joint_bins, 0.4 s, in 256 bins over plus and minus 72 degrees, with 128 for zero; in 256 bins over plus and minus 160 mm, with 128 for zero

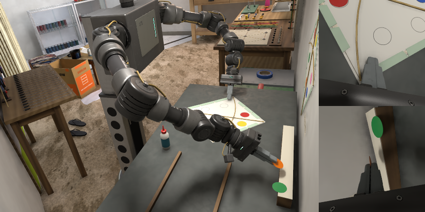R joints 75 50 -117 90 9 -41 13, 698 -394 93, 88 -5 -47, -47 3 -88, 0. L joints 69 39 -99 95 -42 6 47, 487 142 16, -4 -58 -82, -100 6 0, 0. Torso joints 755. Base. Camera 651 -1077 713, -38 78 -50, 92 36 -14

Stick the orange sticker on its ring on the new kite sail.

140 115 142 147 45 125 188 1 128 128 128 128 128 128 128 0 129 128 128 128
